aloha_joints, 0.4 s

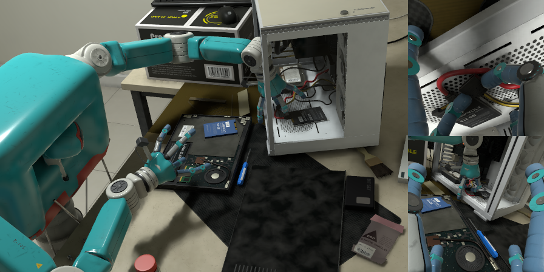R joints 65 26 -79 115 145 33 32, 386 150 147, 38 92 5, 82 -31 -48, 126, tips 0 -73 123, 72 0 123, 0 72 123, -72 0 123. L joints 40 68 -23 89 61 -87 -33, 537 509 45, 26 14 -95, -61 79 -5, 19, tips 0 17 110, 75 0 122, 0 -16 110, -75 0 122. Torso joints 276. Camera 906 -751 936, -37 72 -59, 92 36 -14
[0.699, 1.192, -0.406, 1.558, 1.062, -1.522, -0.572, 0.15, 0.000, 0.017, 0.110, 0.075, 0.000, 0.122, 0.000, -0.016, 0.110, -0.075, 0.000, 0.122, 1.128, 0.448, -1.382, 2.009, 2.529, 0.584, 0.560, 1.00, 0.000, -0.073, 0.123, 0.072, 0.000, 0.123, 0.000, 0.072, 0.123, -0.072, 0.000, 0.123, 0.276]

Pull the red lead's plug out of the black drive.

[0.684, 1.200, -0.406, 1.519, 1.063, -1.478, -0.649, 0.04, 0.000, 0.008, 0.105, 0.076, 0.000, 0.122, 0.000, -0.003, 0.102, -0.075, 0.000, 0.122, 1.128, 0.448, -1.382, 2.009, 2.529, 0.584, 0.560, 1.00, 0.000, -0.073, 0.123, 0.072, 0.000, 0.123, 0.000, 0.072, 0.123, -0.072, 0.000, 0.123, 0.276]
